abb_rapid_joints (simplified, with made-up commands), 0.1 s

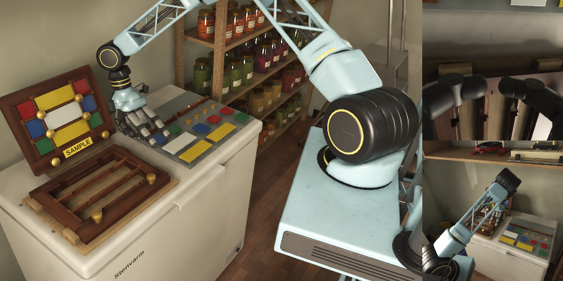R joints 40 60 43 90 -40 62 -148, 718 -142 943, -24 8 -97, -93 26 25, 11, tips 0 -18 158, 30 124 157, 0 16 160, -30 124 158. Torso joints 621. Base. Camera 141 690 1649, 28 -76 -58, -93 -37 4
MoveAbsJ [40.5,60.4,43.3,89.6,-39.9,62.5,-148.4], v10, fine, tool0;
g_MoveTo 11.2;
Set_thumb [0.0,-18.1,157.8];
Set_index [30.3,123.6,157.3];
Set_middle [0.0,16.4,160.1];
Set_ring [-30.3,123.9,157.7];
Set_torso [621.3];
Set_base [0.0,0.0,0.0];

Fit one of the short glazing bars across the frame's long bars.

MoveAbsJ [43.5,61.9,42.2,85.2,-40.4,64.8,-154.1], v400, fine, tool0;
g_MoveTo 11.1;
Set_thumb [0.0,-18.1,157.3];
Set_index [30.3,124.0,156.9];
Set_middle [0.0,16.6,160.1];
Set_ring [-30.3,124.2,157.5];
